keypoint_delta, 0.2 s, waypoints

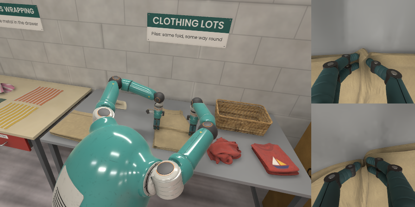R 280 808 962, 0 100 -1, -20 -1 -98, 13, tips 0 -14 146, 12 15 147, -12 18 146. L 46 807 1012, 0 100 0, 19 0 98, 14, tips 0 15 147, 12 -18 148, -12 -15 147. Base. Camera 828, 2 52 85, 100 -4 0

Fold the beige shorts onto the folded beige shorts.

R500503501498500487503501512t500506500i500495500m500496500 L500504500496500487501500514t500500499i500501499m500505500 B500499500
